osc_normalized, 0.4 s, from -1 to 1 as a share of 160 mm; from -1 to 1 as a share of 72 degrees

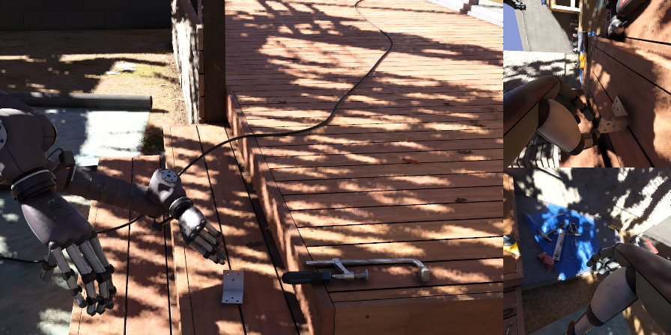R 674 59 395, 0 0 -100, 100 0 0, 114, tips 15 -24 137, 21 109 141, 4 109 141, -13 110 136, -28 111 118. L 381 750 93, 66 37 -66, -57 81 -12, 5, tips 15 -26 139, 15 -58 141, 7 -35 80, -9 -32 70, -22 -32 62. Camera 1505 -596 942, -57 75 -33, 79 61 1

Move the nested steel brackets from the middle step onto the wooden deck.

[0.000, 0.001, 0.000, 0.000, 0.000, 0.000, -1.00, 0.000, 0.000, 0.000, 0.000, 0.000, 0.000, 0.000, 0.000, 0.000, 0.000, 0.000, 0.000, 0.000, 0.000, 0.000, 0.108, 0.025, -0.177, 0.000, 0.000, 0.000, 0.92, 0.000, 0.000, 0.000, 0.000, 0.000, 0.000, 0.000, 0.000, 0.000, 0.000, 0.000, 0.000, 0.000, 0.000, 0.000]
